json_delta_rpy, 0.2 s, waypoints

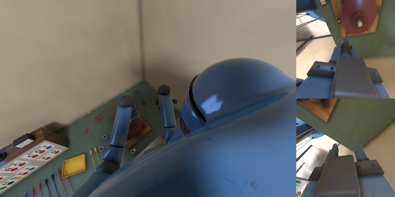R 352 -380 201, 0 0 -100, 75 -66 0, 52. L 381 -183 241, -9 -14 -99, 93 -36 -3, 30. Base. Camera 86 -45 951, 44 -35 -83, -62 -78 0

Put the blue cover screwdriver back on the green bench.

{"right": {"position": {"x": 1.3, "y": 1.3, "z": 0.7}, "rotation": {"roll": 0.8, "pitch": -0.6, "yaw": 0.0}}, "left": {"position": {"x": 23.3, "y": -15.9, "z": -0.5}, "rotation": {"roll": -6.6, "pitch": -3.4, "yaw": -24.8}, "grip": 0.21}, "base": {"forward": 0.0, "left": 0.2, "turn_left": 0.0}}
